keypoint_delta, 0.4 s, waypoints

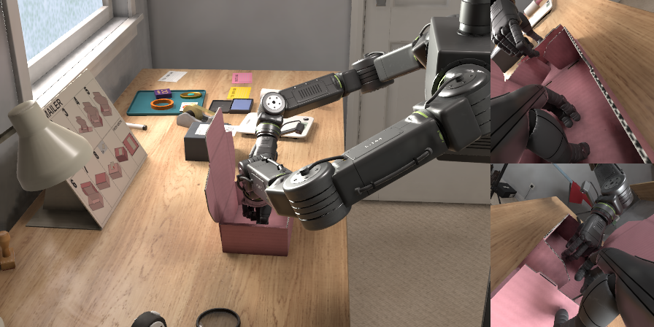R 39 787 1553, -5 97 -23, -19 -24 -95, 28, tips 15 10 91, 13 66 92, 5 37 62, -9 33 55, -18 33 50. L 22 822 1387, 0 99 -11, 3 -11 -99, 29, tips 12 -19 104, 20 -60 106, 5 -60 106, -8 -34 56, -18 -33 50. Base. Camera 1590, -1 43 90, 100 2 0

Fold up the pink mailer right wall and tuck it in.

R502498517506499525506512532t499502499i500500500m500500500r500500501l500500500 L501516500501496486501501500t500500500i503484500m500500500r500500499l500500500 B500500500
